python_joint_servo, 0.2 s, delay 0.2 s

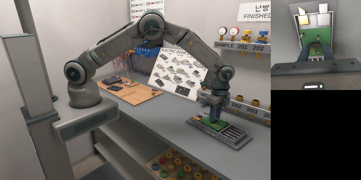R joints 54 55 11 76 -12 50 -123, 484 -456 61, 0 0 -100, 99 -10 0, 36. Torso joints 545. Base. Camera -220 -750 511, 57 72 -40, 77 -64 -5
arm.servo_j([0.938, 0.966, 0.198, 1.321, -0.211, 0.880, -2.155])
arm.gripper.move(0.036)
torso.move(0.545)
base.move(0.000, 0.000, 0.000)

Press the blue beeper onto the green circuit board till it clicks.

arm.servo_j([0.833, 0.781, 0.156, 1.562, -0.146, 0.804, -1.959])
